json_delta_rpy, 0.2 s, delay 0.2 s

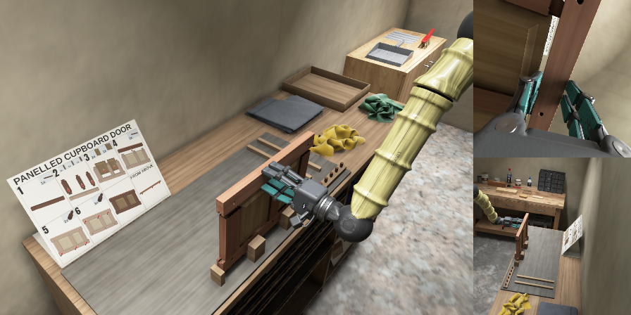R 863 100 300, 95 -31 3, -3 1 100, 46. Base. Camera 680 794 918, 30 -73 -61, -93 -38 0

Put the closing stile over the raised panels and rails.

{"arm": {"position": {"x": 1.1, "y": -0.3, "z": -0.1}, "rotation": {"roll": 0.4, "pitch": 0.3, "yaw": 0.0}, "grip": 0.32}}
